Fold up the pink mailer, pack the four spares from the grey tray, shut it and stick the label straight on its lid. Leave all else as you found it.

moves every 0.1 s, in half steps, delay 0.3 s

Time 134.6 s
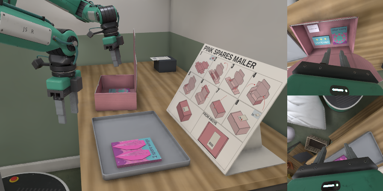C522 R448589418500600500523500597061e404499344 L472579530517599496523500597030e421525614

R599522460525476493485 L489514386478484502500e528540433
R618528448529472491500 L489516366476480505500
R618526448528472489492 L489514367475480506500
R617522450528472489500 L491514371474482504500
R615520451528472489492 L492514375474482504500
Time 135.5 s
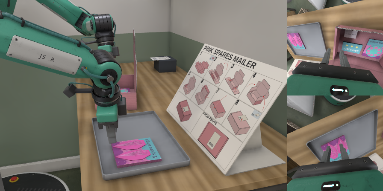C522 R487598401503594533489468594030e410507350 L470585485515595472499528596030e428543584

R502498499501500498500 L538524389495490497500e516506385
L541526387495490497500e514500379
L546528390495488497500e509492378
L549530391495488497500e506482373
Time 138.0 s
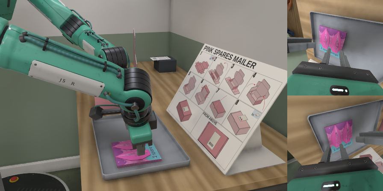C522 R500600396504590543478459589030e414511355 L492601421524590464478541589030e434536521

Le524458495
R496496501 Le520462492
hold
hold
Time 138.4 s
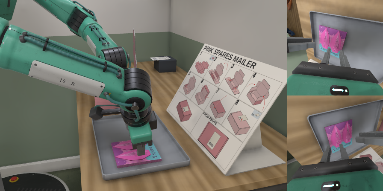C522 R500600396504590543478459589030e414511355 L492601421524590464478541589030e440527523

R499496502
hold
hold
R500526508500498500500 L500526506500498500500
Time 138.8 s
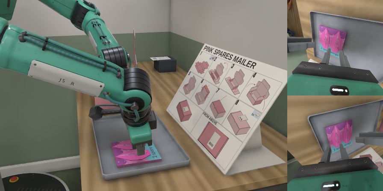C522 R499600396504590543478459589030e414511355 L492601421524590464478541589030e441525523

R502552512500496500500 L503552510500496500500
R501550510 L500548508
R499532504 L499532504500498500500
R497512505e510506514 L499514496
R494500508 L497500490
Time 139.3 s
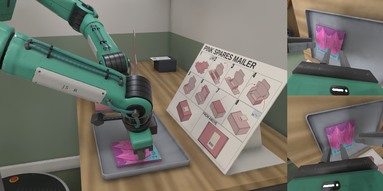C522 R500608397503590543476459588030e416516360 L493609422524591465476540588030e438529520

R495500512 L498498488
R495500512 L501496489
hold
hold
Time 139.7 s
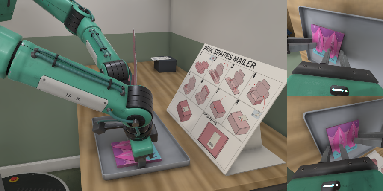C522 R500611398503590543476459588031e417516361 L493612421524591466476540588031e436529516

hold
R496480514 L499478496e509488502
R494462516 L499458498
R491448526 L494446508
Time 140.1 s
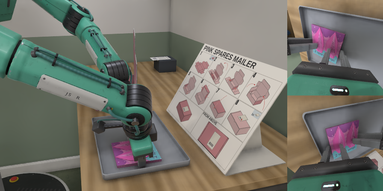C522 R500611398503591542476460589031e417516360 L493612421524591466476539589032e436529515

R484444538 L485442519496502499500
R472450559502504501500 L477448540496506499500
R460462575502508501500e490478482 L469458557496508499500e528490588
R454468585502508501500 L464466567496510499500e524490593
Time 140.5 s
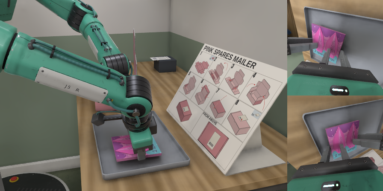C522 R499603400503591542477460589032e415511356 L493604423524591467476539589032e442525524

R453468587504508501500 L461468570496510499500e516492593
R449468588504508501500 L459468571496510499500e511492591
R449470588504508501500 L459468571496510501500e507490588
R451470588504508501500 L461468570498510501500
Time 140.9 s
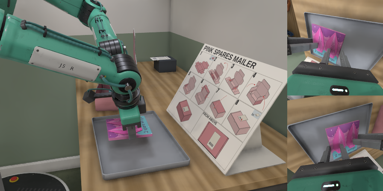C522 R491595414506591541482461590032e413506352 L486596437522591465482539590032e447523546

R456470589502508501500 L465470571498508499500
R461474591504508501500 L468474574496508499500
R466480596504506501500 L473480577496508501500e489484583
R475486597504504501500 L480486579e486482579
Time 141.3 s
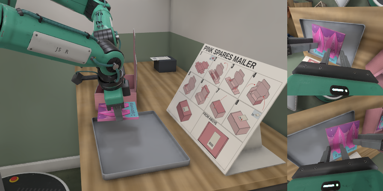C522 R482589430509591540488461591032e413503351 L478590454519591464488539591032e448520565

R482490599 L487490581e480486581
R487492602504502501500 L491494582496504499500e476488580
R491494603 L494494583e472486580
R493494602 L496494583e470484574
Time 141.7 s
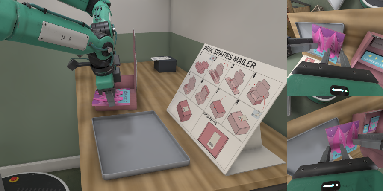C522 R476586449511591540492461592032e420505358 L473587472518591463491539592032e445516584

R493496602504502499500 L496496583
R491496603 L496496583498502501500
R491494603e543516573 L494496583
R493494600504502501500 L496494583496502499500
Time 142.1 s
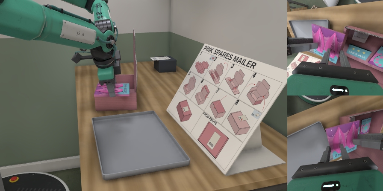C522 R475586469511591540493461592032e429508370 L472587492517591462493540592032e438513602

R493496600 L496496583496502499500e456476563
R492498598 L494498579e458474556
R493502590504502499500 L496504570498502499500
R495516575 L498518555
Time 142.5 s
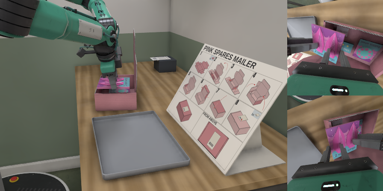C522 R474586489511591540495461592032e438512385 L472587512516591462494539592032e428508617

R498530557 L501530537
R500546535 L503546516
R502556520e494532529 L504556499
R502558512e492530523 L502558491
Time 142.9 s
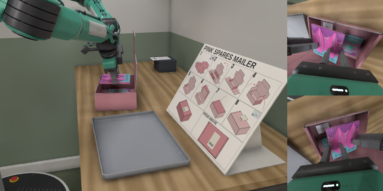C522 R474589505512591539496461592032e441517399 L471590528516591462495539592032e421506625

R501550510e491530519 L501552489
R497540509e491526517 L499542490496502499500
R497530509 L499530490
R496516507 L498514488
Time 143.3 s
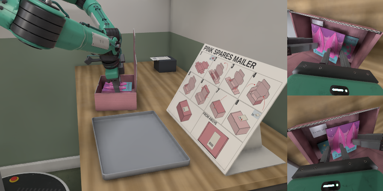C522 R475602508512591539496461592032e440523404 L473603531516591462495539592032e421511623

hold
hold
R496498501 L496494495
R496492493 L496490501
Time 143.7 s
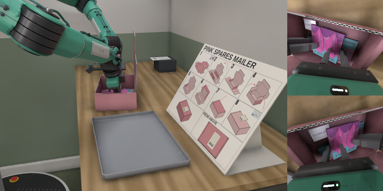C522 R475608508512591540496461592032e439525405 L473609531516591462496539592032e421513621

R497476489 L497476505
R500460485 L497460509
R500444485 L497444511500498500500
R498432488e512464478 L497432509e496464520
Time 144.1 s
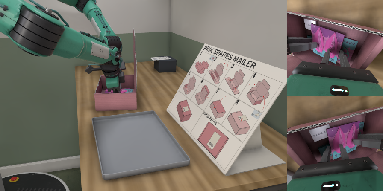C522 R475607507512591540495460591030e438524402 L473608532516591461496540591030e420512623

R498424486e514456477 L495422512e494458523
R491420484494500502528e514452483 L496420520500502500489e485458527
R447436489463498503500e532442530 L496442549497504505500
R403456498436498502540e548436590 L496468583495504510479
